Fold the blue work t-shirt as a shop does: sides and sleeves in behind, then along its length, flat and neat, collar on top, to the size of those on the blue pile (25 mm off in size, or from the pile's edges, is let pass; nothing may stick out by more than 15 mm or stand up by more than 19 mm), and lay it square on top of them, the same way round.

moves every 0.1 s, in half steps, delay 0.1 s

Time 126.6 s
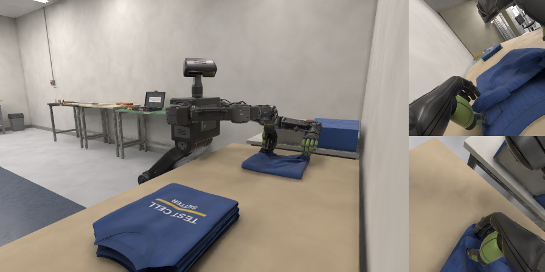C512 R593590584475588460547547575036t515521625i521573625m504572625r488572622l473575609e546533527 L639590553473587458546550573036t515479624i521427625m504428625r487427622l472425610e603554628

R494488493507500496500 L493490498505500497500
R494486491513500493500 L491484498511500493500
R493484489516500490500 L489482497512500491500
R493482487518500489500 L488482495516500490500
R491482488520500489500 L486484495518498489500
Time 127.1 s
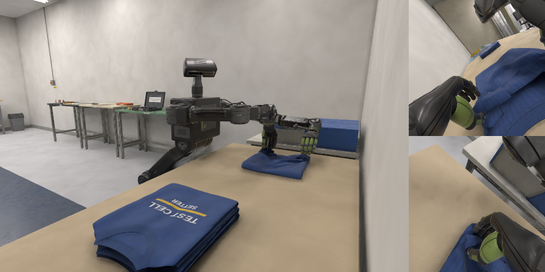C512 R592588582480593468549538578036t515521625i521573625m504572625r488572622l473575609e544533519 L638588553477590464548543576036t515479624i521427625m504428625r487427622l472425610e604551631

R490488486521500486500 L486488493519500487500
R492492485523502486500 L485494491519500487500
R493496487523500486500 L483496488521500486500
R493498487521500486500 L480498486521500486500
R491500488521500486500 L482500484521500486500
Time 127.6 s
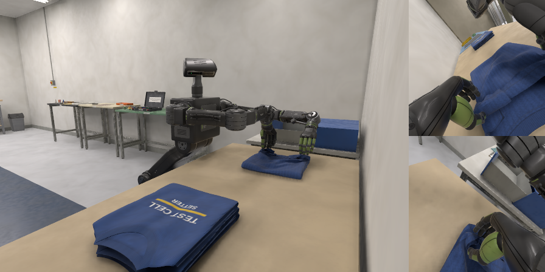C512 R591585579494599490553512584036t515521625i521573625m504572625r488572622l473575609e536539502 L635586551490598484552519583036t515479624i521428625m504428625r487427622l472425610e605544632

R491500488521500486500 L482502486521500486500
R493500489524500488500 L484502485521500486500
R494500491522500488500 L487504489521500486500
R496504493519500487500 L492510492519500487500
R497510497516500490500 L495514495516500490500
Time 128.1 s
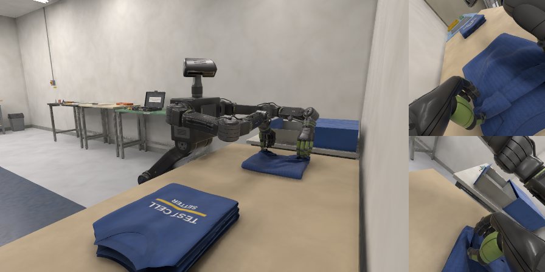C512 R590586577506599510553488584036t515521625i521573625m504572625r488572622l473575609e528549492 L632588548502600504553495585036t515479624i521428625m504428625r487427622l472425610e605539627

R498514499515500492500 L496518499514500490500
R500514498513500493500 L499516502512500491500
R501508504507500494500 L500508506507500496500
R504502509503500497500 L505500511504500499500
R508500516e511496512 L509496518
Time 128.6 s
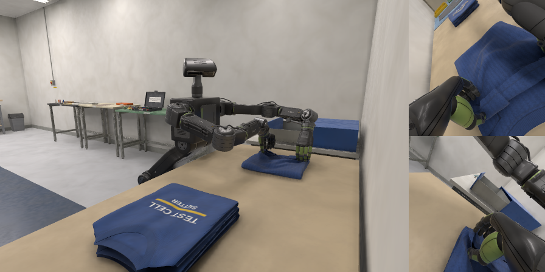C512 R591589578513597520551476582036t515521625i521573625m504572625r488572622l473575609e525555491 L632592549509599515552483584036t515479624i521427625m504428625r487427622l472425610e605539624

R511498518 L512496522
R509498518 L510496522
R506500517 L509496518
R508498515 L508496516
R508498515 L508496516
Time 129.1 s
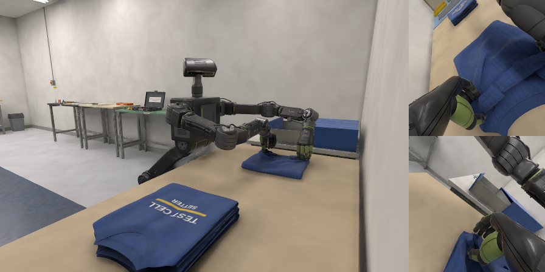C512 R594589583513597521551475582036t515521625i521573625m504572625r488572622l473575609e529555495 L635592554509599515552483584036t515479624i521427625m504428625r487427622l472425610e605538628

R506498515 L506496517
R505498513 L505496513
R502498508 L504496509
R501498504 L502496508
hold
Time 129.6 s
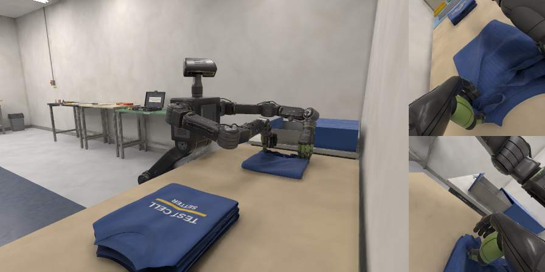C512 R596589586513597521551476582036t515521625i521573625m504572625r488572622l473575609e530555497 L638591558509599515552483584036t515479624i521427625m504428625r487427622l472425610e606538630

L498498500
R496498501
hold
hold
hold
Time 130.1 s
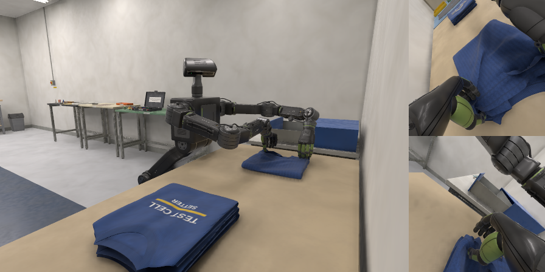C512 R597589586513597521551475582036t515521625i521573625m504572625r488572622l473575609e531555497 L638591558509599515552483584036t515479624i521427625m504427625r487427622l472425610e606538630

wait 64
R498498500
R500498502 L499498502
R501498506 L500498506
R502500510 L502496510
R505500513 L503496514
R508500516 L506494515
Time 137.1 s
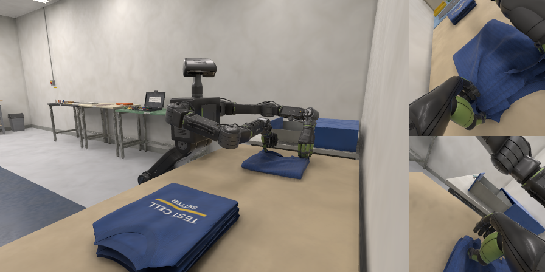C512 R598590588513597521551475582036t515521625i521573625m504572625r488572622l473575609e532555499 L639591560509599515552483584036t515479624i521427625m504428625r487427622l472425610e606538631

R509498518 L506494517
R511498520 L509494518
R512496522 L509494518
R512496522 L509492518
R509494520 L506490517
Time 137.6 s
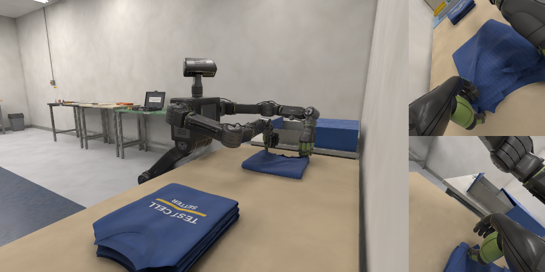C512 R601590593513597521551476582036t515521625i521573625m504572625r488572622l473575609e536555505 L641590565509599515552483584036t515479624i521427625m504428625r487427622l472425610e606538634

R506492515498500500500e512482516 L505488513498500500500
R504490507496500501500e513472511 L502486508
R501486504495500503500e513468511 L501484504498500500500
R499482504495502503500e511468510 L501480504497500503500
R499474504495502503500e508468508 L501476504495500503500
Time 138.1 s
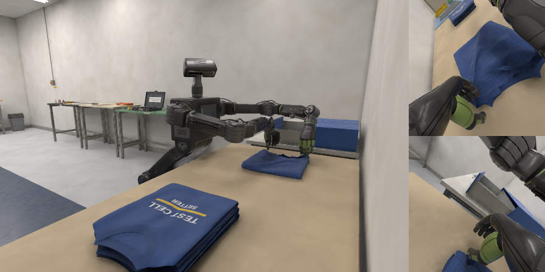C512 R603588597511598518552479583036t515521625i521573625m504572625r488572622l473575609e539548508 L643587568508599513552485584036t515479624i521427625m504428625r487427622l472425610e606537635

R497472503493500504500 L501474504
R497472503 L500474502496500501500
R499474502496500501500 L500476500
R498480499497500503500 L498482500499500502500
R498484499 L498486499
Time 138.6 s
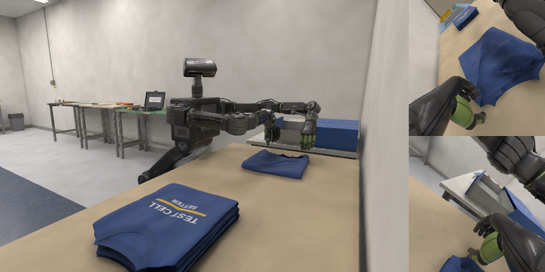C512 R603582597509599513553484584036t515521625i521573625m504572625r488572622l473575609e540542510 L644582568506599509552489584036t515479624i521427625m504428625r487427622l472425610e606535636

R498490500498500500500 L498492499
hold
hold
hold
R492496494
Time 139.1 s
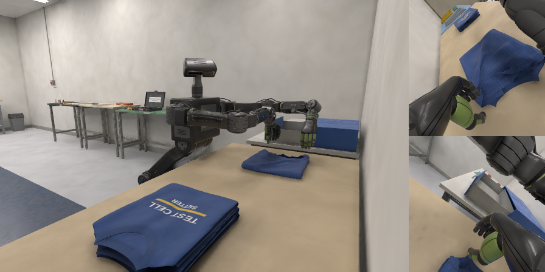C512 R603580597507599512553486584036t515521625i521573625m504572625r488572622l473575609e541541511 L644580568505599509553489584036t515479624i521427625m504428625r487427622l472425610e606535635

R487496489498500500500
R482498486
R479500483496500501500
R476502479497500503500
R473502476497500503500
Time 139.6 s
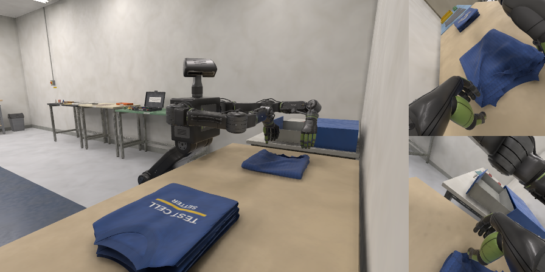C512 R600580594507599510553488584036t515521625i521573625m504572625r488572622l473575609e539540508 L644580568505599509553489584036t515479624i521427625m504428625r487427622l472425610e606535635

R473504476495500503500
R476504479495498503500
R477506481495498503500
R479506481495500503500
R482506484497500503500
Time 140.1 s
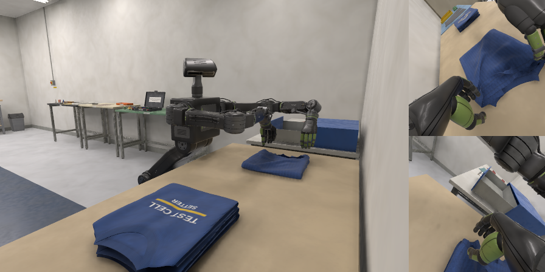C512 R593582588504600505553494585036t515521625i521573625m504572625r488572622l473575609e536540501 L644580568505599509553489584036t515479624i521427625m504428625r487427622l472425610e606535635

R482510486497500503500
R482516484497500503500
R482520486497500503500e493500489
R485526489497500503500
R489528490496500501500
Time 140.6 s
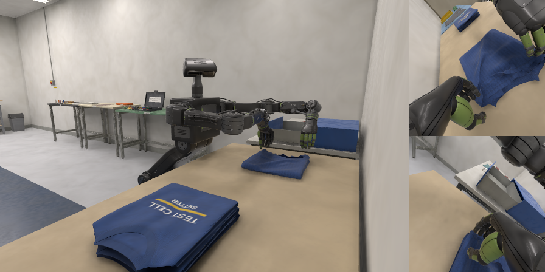C512 R589586584501600502553497585036t515521625i521573625m504572625r488572622l473575609e534540499 L644580568505599509553489584036t515479624i521427625m504428625r487427622l472425610e606535635

R493526496
R496520499498500500500
R496516499
R498510499
R498504499
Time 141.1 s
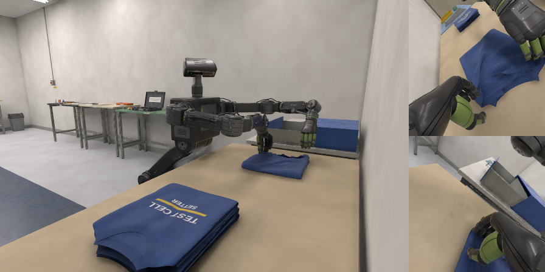C512 R588593583500600500553500585036t515521625i521573625m504572625r488572622l473575609e534543499 L644580568505599509553489584036t515479624i521427625m504428625r487427622l472425610e606535636

hold
hold
R496502501
R498504500
R498506500
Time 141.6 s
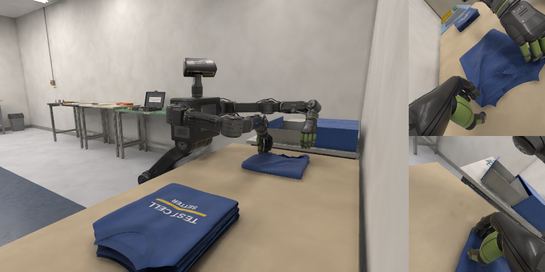C512 R588594583500600500553500585036t515521625i521573625m504572625r488572622l473575609e534543498 L644580568505599509553489584036t515479624i521427625m504428625r487427622l472425610e606535636

R498506499
R498506499
R498506499
R498506500
R498506500i500499500
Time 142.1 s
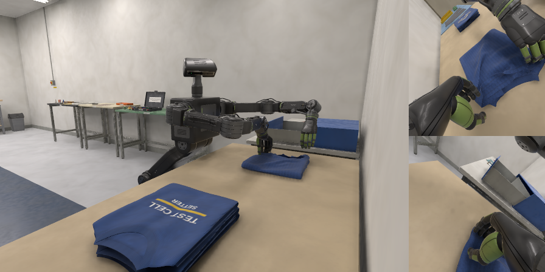C512 R588596583500600500553500585036t515522624i521573625m504572625r488572622l473575609e534544499 L644580568505599509553489584036t515479624i521427625m504428625r487427622l472425610e606535635

hold
R498504499i499500500
hold
Rm500501501
Rm500502501
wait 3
Ri501501501
Rt501499500
hold
hold
R498498499i500501500m500502501
R496492499
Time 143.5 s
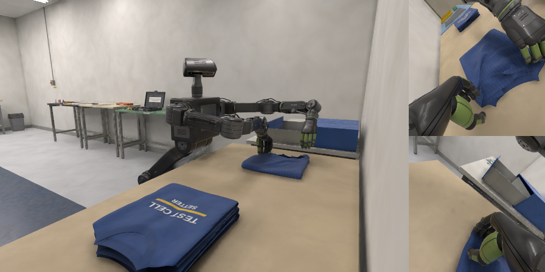C512 R588596583500600500553500585036t515521624i521572626m504572625r488572622l473575609e534545499 L644580568505599509553489584036t515479624i521427625m504428625r487427622l472425610e606535635

R496486499m500502501
R497478497i500500499
R497474497
R495472497m500500499
R492470494t499500500m500499499
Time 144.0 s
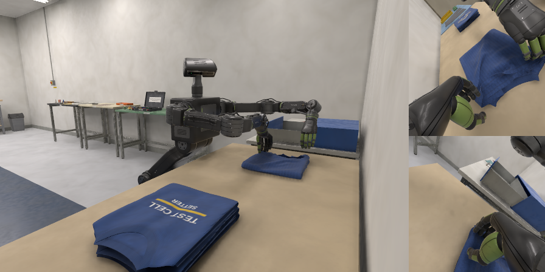C512 R588591582500600500553500585037t516521624i521572625m504574626r488572622l473575609e534542498 L644580568505599509553489584036t515479624i521427625m504428625r487427622l472425610e606535635

R491472490
R490474486m500499500
R488474484
R485476481e487482481
R482478478
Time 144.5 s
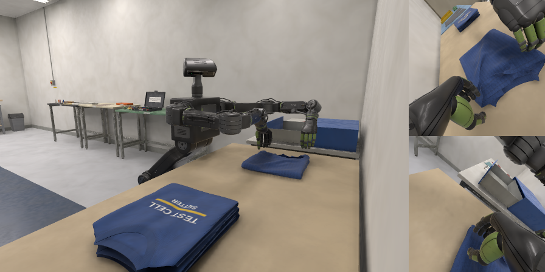C512 R586585579500600500553500585037t515521624i521572625m504572625r488572622l473575609e532539495 L644580568505599509553489584036t515479624i521427625m504428625r487427622l472425610e606535636

R483482480
R485486481
R488490484
R491492488
hold
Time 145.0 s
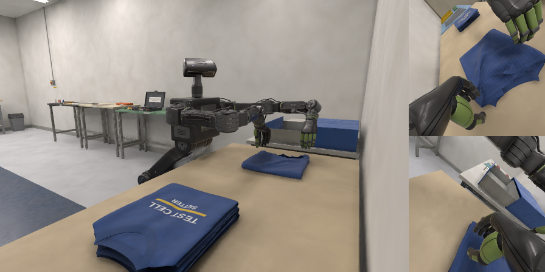C512 R582581574500600500553500585036t515521624i521572625m504572625r488572622l473575609e528536490 L644580568505599509553489584036t515479624i521427625m504428625r487427622l472425610e606535636

R496496499
hold
hold
R494498491 L491494490
R490496484502500500500 L485490481
R484494475 L478488468
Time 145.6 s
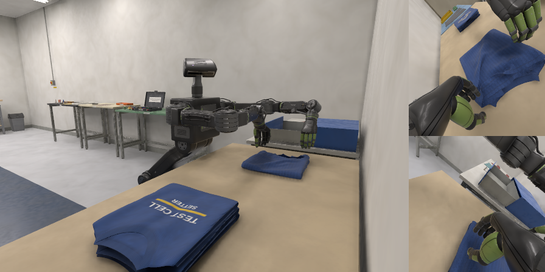C512 R581581573500600500553500585036t515521624i521572625m504572625r488572622l473575609e527536489 L644580568505599509552489584036t515479624i521427625m504428625r487427622l472425610e606535635

R480492468501500498500 L473488459
R476492463503500497500 L469486450
R473492457 L466484445
R472492455502500500500 L463486441
R473494457504500499500 L463488441
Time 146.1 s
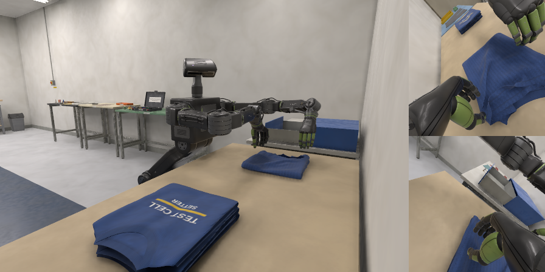C512 R576579564502600502553497585036t515521624i521572625m504572625r488572622l473575609e519538481 L637577556505599509553489584036t515479624i521427625m504428625r487427622l472425610e605533629

R473496457e457502469 L463492441
R475496459502500500500e458498471 L463494441
R475496459501500498500 L462496439e491492455
R476498461503500497500 L462496439
R476500461 L462498439
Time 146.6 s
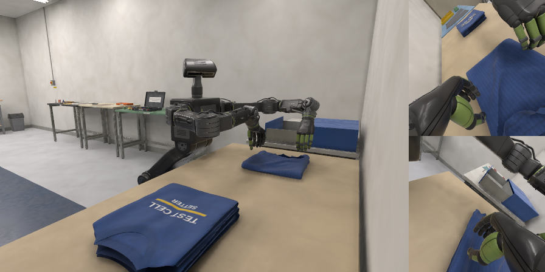C512 R569578551504600505553494585036t515521624i521572625m504572625r488572622l473575609e504539471 L626576537505599509553489584036t515479624i521427625m504428625r487427622l472425610e603531615

R478500462502500500500 L462502439500500498500
R478500462504500499500 L462502437
R477500465 L462502437
R479500464501500498500 L462504437
R479502464501500498500 L463506441
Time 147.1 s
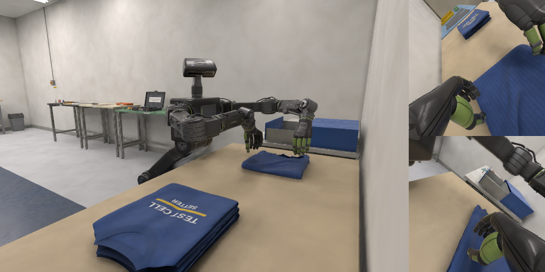C512 R564579542505600508553491584036t515521624i521572625m504572625r488572622l473575609e494541467 L617576522506599510553489584036t515479624i521427625m504428625r487427622l472425610e599531604

R479504464504500499500 L464508445
R479504466 L467508449501500498500
R482508467502500500500 L469512450
R482512469 L470518456
R485522473 L477528465
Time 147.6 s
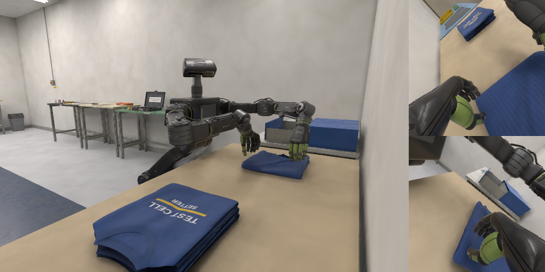C512 R558580531506599510553488584036t515521624i521572625m504572625r488572622l473575609e482544464 L607579506507599511552488584036t515479624i521427625m504428625r487427622l472425610e590532588

R486528479 L481534474
R490528484 L485530483
R494520491 L491520490
R497510497 L495510497
hold
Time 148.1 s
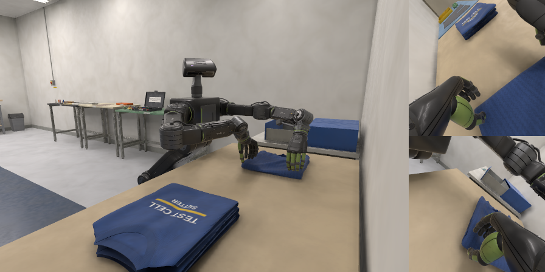C512 R555588525506599511553488584036t515521624i521572625m504572625r488572622l473575609e475547464 L602588498507599511552487584036t515479624i521427625m504428625r487427622l472425610e583537580

R499498502
hold
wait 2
R501498504
R501498506 L501498506
hold
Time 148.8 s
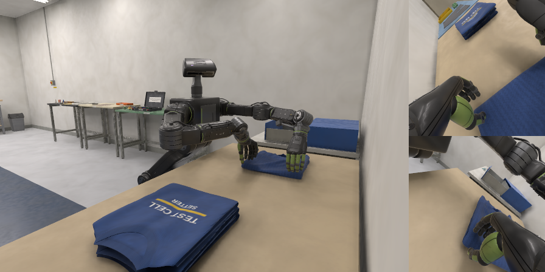C512 R555588525506599510553488584036t515521624i521572625m504572625r488572622l473575609e475547464 L602588498507599510552488584036t515479624i521427625m504428625r487427622l472425610e584537580

hold
hold
R500504502e498496499 L501504504
R500510500 L505510505
R500512498 L508512506
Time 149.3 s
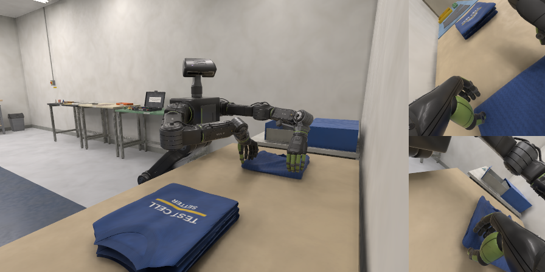C512 R555589525506599510553488584036t515521624i521572625m504572625r488572622l473575609e475546464 L603589499507599510552488584036t515479624i521427625m504428625r487427622l472425610e583537580

R500514500 L508514506
R500514500 L506514507
R498512500 L506512507
R498506500
hold
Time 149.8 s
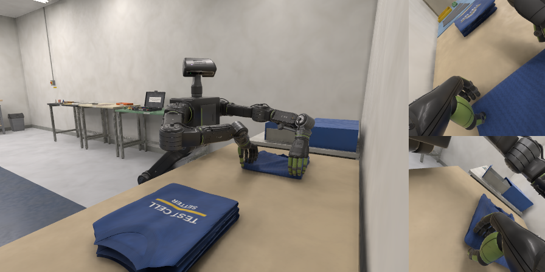C512 R555592525506599511553488584036t515521624i521572625m504572625r488572622l473575609e475548464 L606593499507599510552488584036t515479624i521427625m504428625r487427622l472425610e582539578

hold
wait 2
R500502502 L499502504
R500508502 L499506502
R499510502 L499510502
R499508502 L497510503
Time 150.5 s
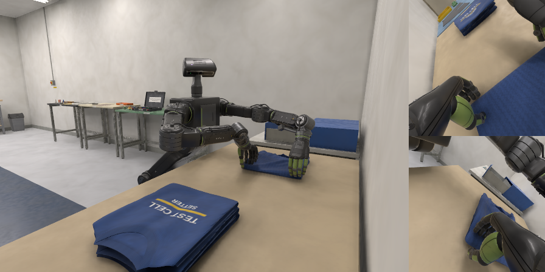C512 R555594524506599510553488584037t515521624i521572625m504572625r488572622l473575609e475549464 L606594499507599510552488584036t515479624i521427625m504428625r487427622l472425610e581540578

R499508504 L497508505
R501510504 L499508504
R500510502 L499508504
R499508502 L497508503
R499506502
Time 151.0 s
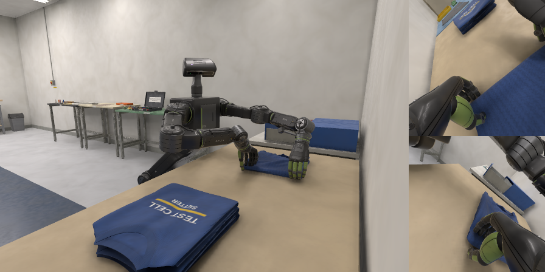C512 R555597525506599511553488584036t515521624i521572625m504572625r488572622l473575609e475550464 L606597499507599510552488584036t515479624i521427625m504428625r487427622l472425610e581541578

Ri499500501 L499500504
R498502500500500500500
Lt501499500
Rm500501501
hold
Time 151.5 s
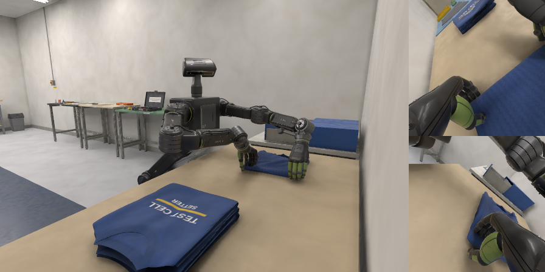C512 R555597525507599511552487584036t515521624i521572625m504572625r488572622l473575609e474550464 L606597499507599511552487584036t515479625i521427625m504428625r487427622l472425610e581541577

Ri500499500
hold
hold
Ri500499499 Lt502500501
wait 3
Lt501500500
Rm500502500
hold
Lt501500499
hold
Rm500501501
hold
hold
Ri501500501m500501501
hold
hold
Lt501500501
hold
Ri499500500
hold
Rm499501501
Ri500499499
hold
R501504504t500505500i500494500m500495500r500495500l500495500 Lt500494500i500505500m500505500r500506500l500504500
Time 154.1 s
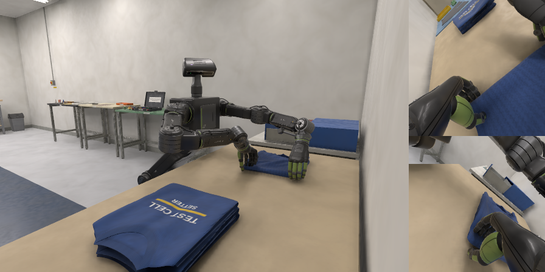C512 R555597525507599511552487584036t515521624i521572625m504572625r488572622l473575609e474550464 L606597499507599511552487584036t515479625i521427625m504428625r487427622l472425610e581541577

R501502506i500496500 L501500506
R502502508t500505500i500495500m500495500r500494500l500495500 L502500508t500494500i500505500m500505500r500506500
R501502506t500505500i500494500m500495500r500494500l500495500 L502500508t500493499i500505500m500505500r500506500l500505500
R501502506m500495500r500494500l500495500 L502500510t500493499i500505500m500505500r500506500
R501502506t500505500i500495500m500496500r500494500l500495500 L502500510i500505500m500506500r500506500l500506499
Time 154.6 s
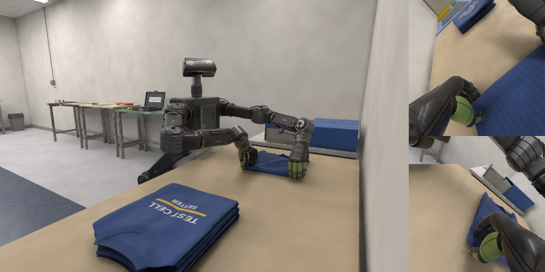C512 R556597526507599511552487584024t515527625i521566626m504566625r488565622l472567609e475550464 L606597500507599511552487584025t515474625i521434626m504434626r487435622l472431610e582541579

R502504508t500505500i500494500m500495500r500494500l500495500 L504500509t501494500i500506500m500506500r500506500l500506499
R502504508t500506499i500494499m500495500r500494500l500495500 L504500509i500506500m500506500r500506500l500506500
R502502508t500507499i500493499m500495500r500494499l500495500 L504500509t500494499i500507499m500506499r500506500l500505500
R502504508i500493499m500495500r500494499l500495500 L504500509t500493499i500507499m500506499r500506499l501505500
R501504506t500501500m500495500r500494499l500495500 L504500507i500506500m500506500r500506499l501505500
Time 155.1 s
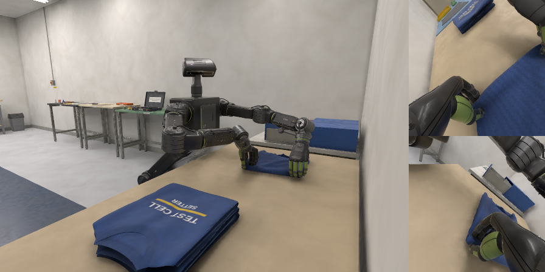C512 R557596527507599511552487584013t515531625i521558626m504559625r487556622l472559609e477550465 L607597502507599510552487584011t515468625i521441626m504442626r487446622l472441609e585541581

Ri500494500m500495500r500495500l500495500 Lt500494500i500506500m500506500r500506500l500505500
Ri500495500m500495500r500495500l500495500 L501500506t500499499i500507499m500506499r500505500l500505500
Ri500494499m500495500r500494500l500495500 Li500509499m500507499r500504500l500505500
Ri500493499m501495500l501495500 Lt500498499i500508498m500507499l500505500
Ri500494499m501494500 Li499507498m500506499l500504500
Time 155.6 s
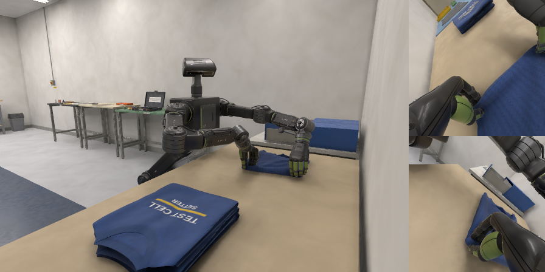C512 R557596528507599511552487584009t515528625i521552626m504553626r487549622l472551609e477550465 L607597502507599510552488584007t515470625i522448626m504449626r487453622l472449609e585541582

Ri500494499m500494500 Lt501485496i499507497m501504497
Rt500507499i499498499m500499499 Lt503472491i498513495m501507496
Rt501520495i499493497m500496497 Lt505462484i498518491m501510494
Rt503531489i498487494m501493496
Rt504536484i498482492m501491495 Li498520491
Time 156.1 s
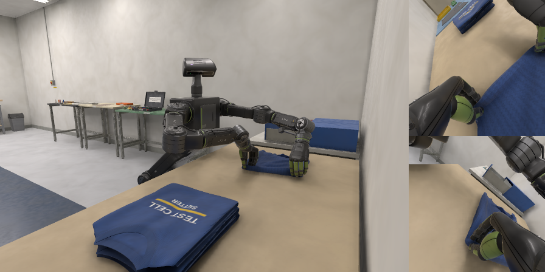C512 R557596528507599511552487584003t515533625i521550625m504551625r487548622l473549609e478550465 L607597502507599511552488584003t514467625i521448626m502450626r487453622l472451609e585541582

R499506502 Lt505465484
Ri498481491m501490495 Lm504511494
Rt504534485 Lt505464484m504512494
Ri498481491 Li498521491
hold
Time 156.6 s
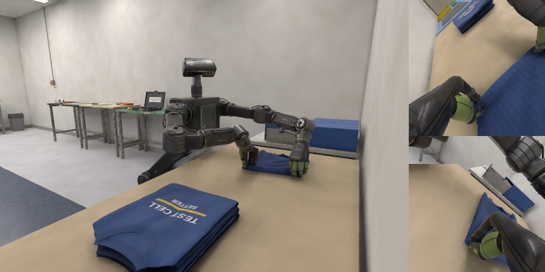C512 R557596527507599511552487584001t516534624i521550625m506551625r487548622l473549609e478550465 L607597502507599510552488584002t515467625i521449626m509449626r487453622l472451609e585541582

R497506503m499489495
hold
hold
Rt504535484i497480490
Rm502489495
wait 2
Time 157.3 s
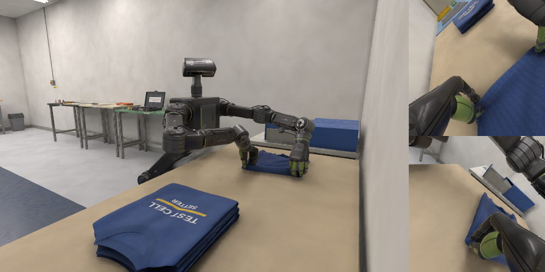C512 R557596528507599511552487584001t515534625i521550625m503551626r487548622l473549609e478550465 L607597502507599510552488584002t515467625i520449626m509450626r487453622l472451609e585541582

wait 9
R499502502 L501496504
R497496503 L501490504
R497488503 L503484503
R497482503 L500478502
R499474504 L499470502
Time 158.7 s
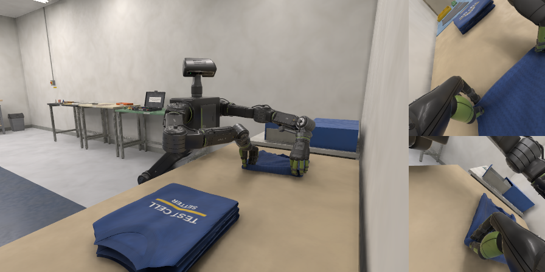C512 R557594528507599511552487584001t515535625i521550625m504551626r487548622l473549609e478550465 L608595502507599511552487584002t515467625i520450626m509450626r487453622l472451609e586540582

R499470504 L499468504
R500468506498500500500 L500466506498500500500
R500466508e508480498 L500466506499500502500
R501468512498500500500e512478499 L500468508499500502500
R501468512497500503500 L500470510498500500500
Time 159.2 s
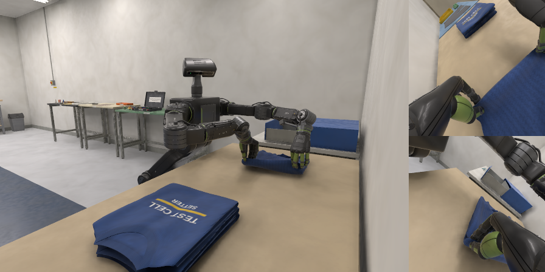C512 R557586529507599510553488584001t515535625i521550625m504551626r487548622l473549609e479546464 L608587503506599510553489584002t515467625i520450626m509449626r487453622l472451609e587536583

R501468512 L501468512496500501500
R501468514 L501468514
R502470516498500500500 L502470516
R504470517 L500470516499500502500
R504472517498500500500 L502470518
